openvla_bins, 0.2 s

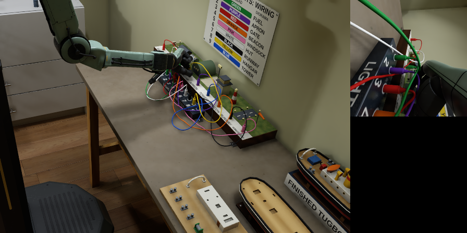R 69 -197 1688, 72 40 57, -13 -73 67, 0, tips 17 44 128, 25 67 131, 8 54 76, -13 51 67. Base. Camera 916, 10 -79 -60

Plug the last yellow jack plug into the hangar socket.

126 129 128 128 128 128 0 128 128 128 128 128 128 128 128 128 128 128 128 128 128 128
